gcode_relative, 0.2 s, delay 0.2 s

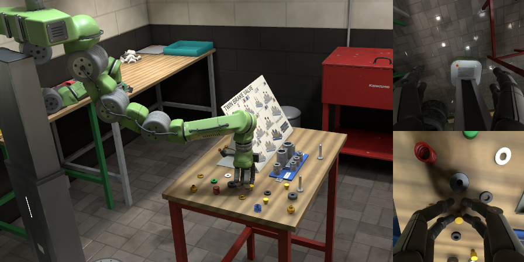R 403 -596 22, -1 0 -100, 92 40 -1, 12, tips 19 -14 145, 18 13 145, -18 16 146, -18 -16 146. L 371 116 127, 0 0 -100, 0 -100 0, 126, tips 18 74 147, 18 -74 147, -18 -74 147, -18 74 147. Base. Camera -654 -1503 882, 62 67 -41, 71 -70 -9

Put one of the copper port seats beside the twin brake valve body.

T1 G91 G1 X0.0 Y0.0 Z0.0 A0.0 B0.0 C0.0 S24.4
